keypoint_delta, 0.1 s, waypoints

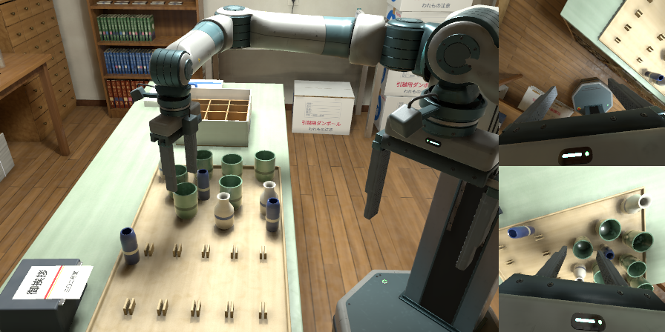R -155 515 780, 0 100 0, 42 0 91, 74. L 234 375 429, 0 100 0, -68 0 73, 128. Base. Camera 632, 0 53 85, 100 0 0

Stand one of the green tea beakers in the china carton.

R502518501 L500500500500500499500500499 B500500501
